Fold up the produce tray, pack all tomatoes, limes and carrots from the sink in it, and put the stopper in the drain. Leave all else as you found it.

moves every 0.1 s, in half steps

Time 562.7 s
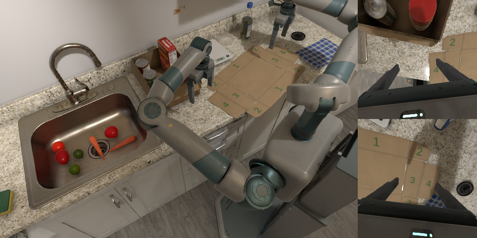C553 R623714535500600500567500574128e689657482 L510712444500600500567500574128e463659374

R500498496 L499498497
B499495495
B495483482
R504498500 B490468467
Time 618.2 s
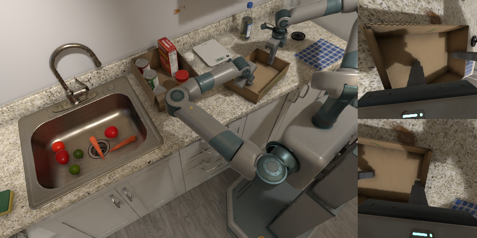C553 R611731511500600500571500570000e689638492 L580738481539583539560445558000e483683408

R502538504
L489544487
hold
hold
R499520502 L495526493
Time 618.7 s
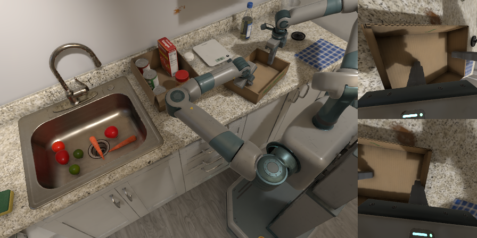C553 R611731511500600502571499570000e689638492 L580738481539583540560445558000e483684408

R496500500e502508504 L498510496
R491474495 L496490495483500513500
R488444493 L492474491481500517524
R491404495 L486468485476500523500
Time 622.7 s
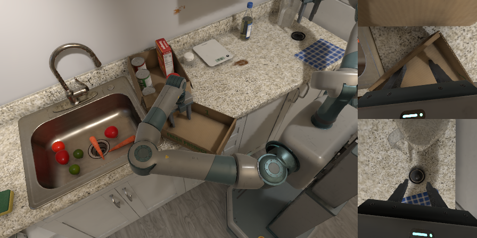C553 R674713578500600500599500516062e697652496 L482739422500600500589500546079e454677341

hold
hold
hold
hold
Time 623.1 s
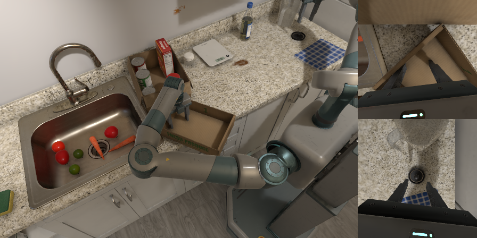C553 R674713578500600500599500516062e697652496 L481739421500600500588500547078e454678339

R498496496
hold
hold
R494494494
R492492493
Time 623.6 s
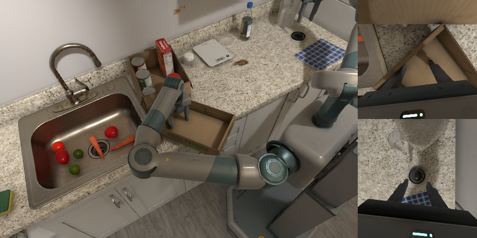C553 R674712578500600500599500516062e697652496 L480739421500600500588500547079e454678339

hold
hold
hold
hold
R498516495500500500490 L493508496
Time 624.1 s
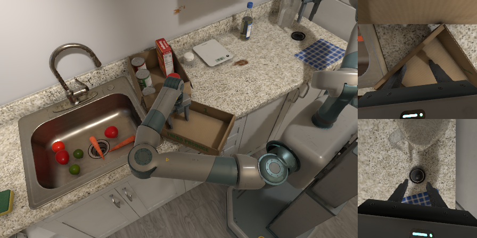C553 R673712578500600500599500516062e697651496 L480739421500600500588500547079e454678339

R500538496500500500477 L501502498500502500491
R503574495 L508494493
R505600496 L515486490500500500500
R506610497 L518480489500492500500
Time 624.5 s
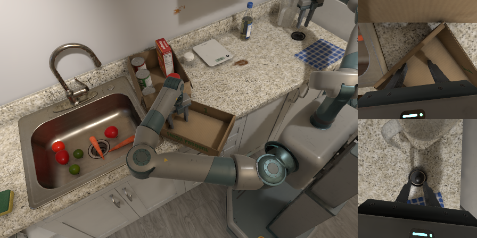C553 R672721577500600500599500516039e700656496 L480739420500600500588500547070e454678339

R505602496 L516476493500480500486
R503578495 L512476495500468500500e504480505
R498556495502500501461 L506478497500458500492e504480505
R498530496 L505476496500452500500e505476503
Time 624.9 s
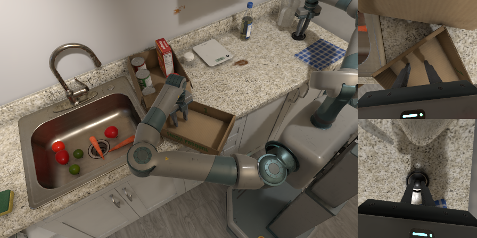C553 R674735577500600500599500516022e703661497 L483735419500600500579500562048e455675339

R500520496500500500500 L505474496500450500490
L508476498500450500500
L507474499500450500500
L504474500500450500500
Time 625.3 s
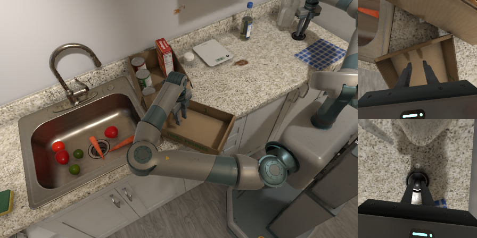C553 R674735577500600501599500516022e703661497 L484731419500600500559500581038e455672340

L502472501500448500500
L499470502500448500500
L499468502500450500500
L498468503500450500500e507474499
